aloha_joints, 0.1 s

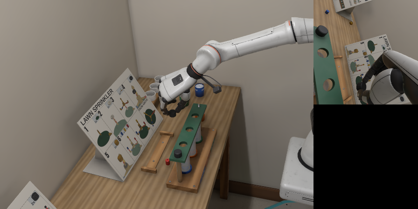R joints -9 -3 113 1 33 -53, 627 101 205, 24 -26 -93, 76 65 2, 10, tips 21 44 176, 22 87 178, 9 64 89, -14 61 79, -31 59 72. Torso joints 431. Base. Camera 147 1163 1046, 38 -73 -57, -91 -40 -9
[-0.156, -0.052, 1.967, 0.025, 0.569, -0.932, 0.08, 0.021, 0.044, 0.176, 0.022, 0.087, 0.178, 0.009, 0.064, 0.089, -0.014, 0.061, 0.079, -0.031, 0.059, 0.072, 0.431, 0.000, 0.000, 0.000]

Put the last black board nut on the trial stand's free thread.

[-0.056, -0.139, 2.050, 0.106, 0.613, -1.098, 0.00, 0.023, 0.056, 0.173, 0.024, 0.075, 0.175, 0.009, 0.064, 0.089, -0.014, 0.061, 0.079, -0.031, 0.059, 0.072, 0.431, 0.000, 0.000, 0.000]
